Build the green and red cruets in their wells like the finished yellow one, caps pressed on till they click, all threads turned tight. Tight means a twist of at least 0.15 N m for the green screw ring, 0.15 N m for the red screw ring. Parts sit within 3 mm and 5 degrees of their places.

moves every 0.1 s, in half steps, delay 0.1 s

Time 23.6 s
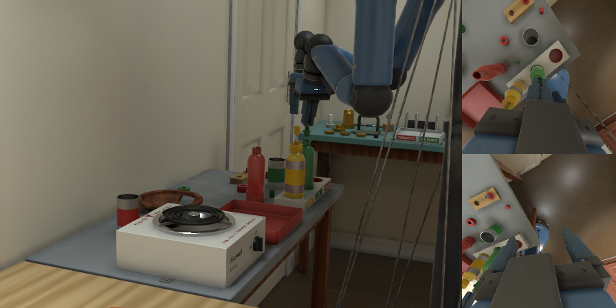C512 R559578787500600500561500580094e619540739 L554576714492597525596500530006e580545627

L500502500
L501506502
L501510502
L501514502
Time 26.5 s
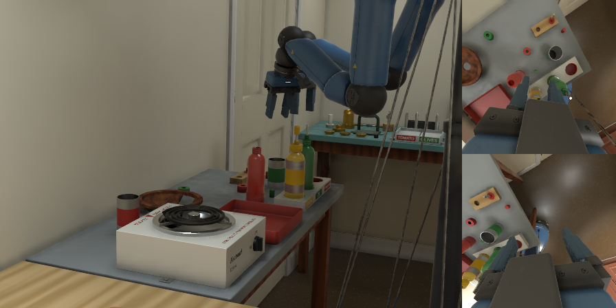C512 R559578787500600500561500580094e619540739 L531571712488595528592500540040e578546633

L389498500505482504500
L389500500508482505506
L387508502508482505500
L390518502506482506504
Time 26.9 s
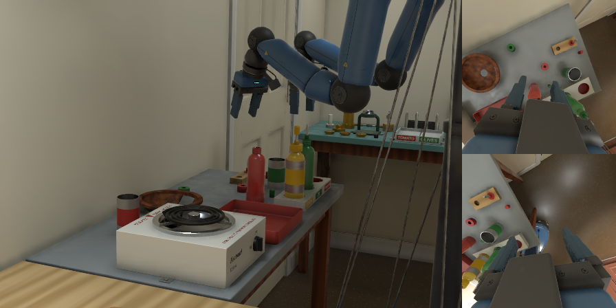C512 R559578787500600500561500580094e619540739 L506571712482593531586500552051e570545642

L399536502506480506500
L408554501509480507500
L424574501507480508500
L443590501506480506500
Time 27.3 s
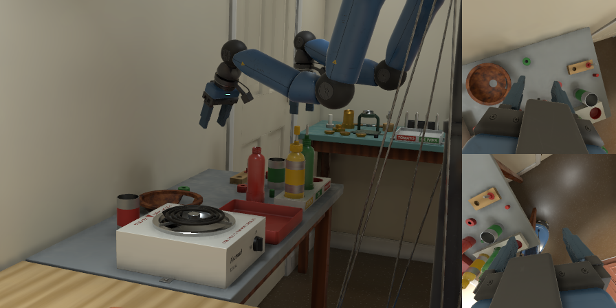C512 R559578787500600500561500580094e619540739 L482580712473591533576500565055e561543646

L459600501506480506500
L466604501507482508503
L472602503505482509500
L474596504504482507500
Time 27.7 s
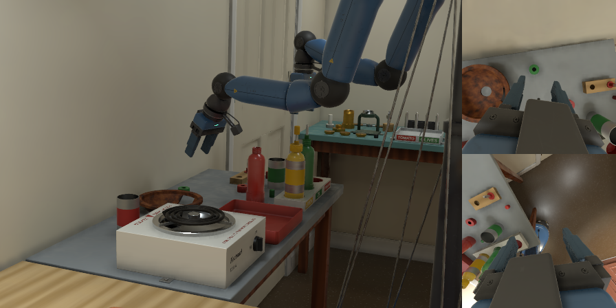C512 R559578787500600500561500580094e619540739 L473599712466588532568500574055e558543648

L475586508
L477574511501496502500
L484554512
L490534511
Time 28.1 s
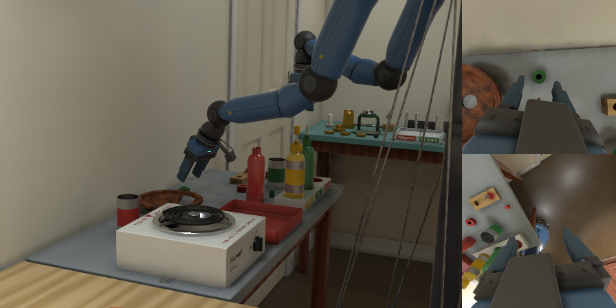C512 R559578787500600500561500580094e619540739 L466620714460587530561500579058e551540653

L497514506
L501502502
L502500499
hold
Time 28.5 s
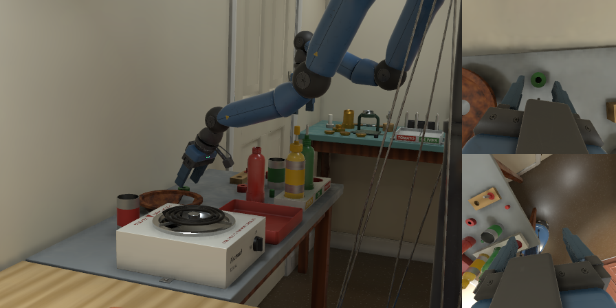C512 R559578787500600500561500580094e619540739 L465623715460587530561500579058e548538655

hold
L497506502
L493514504
L490520506
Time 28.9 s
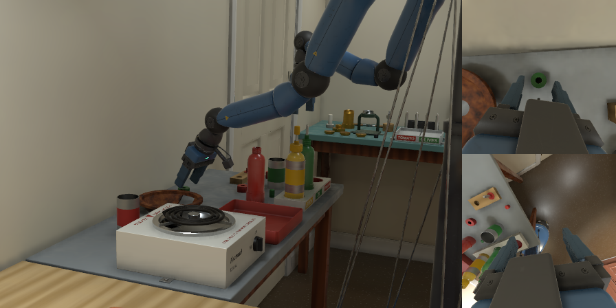C512 R559578787500600500561500580094e619540739 L465623715460587530561500579058e547538656

L487524510502502499500
L489522509
L491514505
L497508502
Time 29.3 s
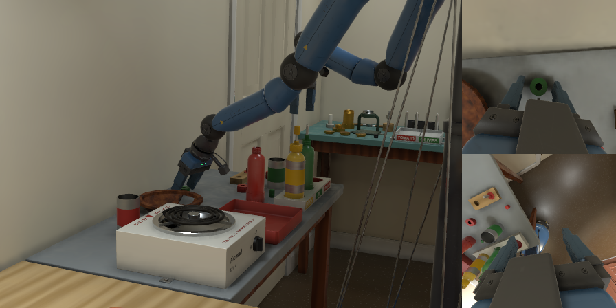C512 R559578787500600500561500580094e619540739 L462629717461587531562499579058e540533660

hold
L502498499
L502498499500500500472
hold
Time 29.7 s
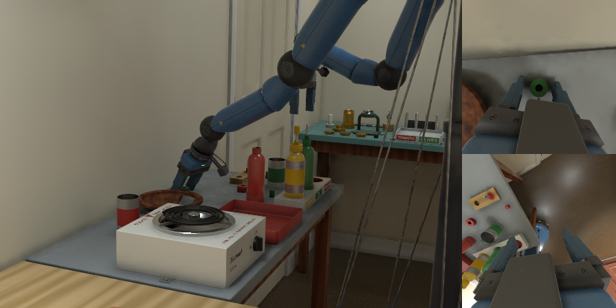C512 R559578787500600500561500580094e619540739 L462629717461587531562499579058e538532661

L500500500
hold
hold
hold
